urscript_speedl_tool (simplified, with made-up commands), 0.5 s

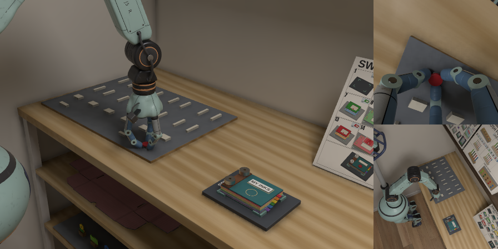R -99 555 1003, 1 100 0, -71 1 70, 18, tips 0 -17 147, 14 9 146, -15 9 146. Base. Camera 580, 1 44 90, 100 -2 0

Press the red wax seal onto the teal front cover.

speedl(in_tool([0.000, 0.000, -0.030, 0.00, 0.00, 0.00]), a=5)
rq_move(248)
set_thumb([0.000, 0.000, 0.000])
set_index([0.000, 0.000, 0.000])
set_middle([0.000, 0.000, 0.000])
set_base([0.000, 0.000, 0.000])
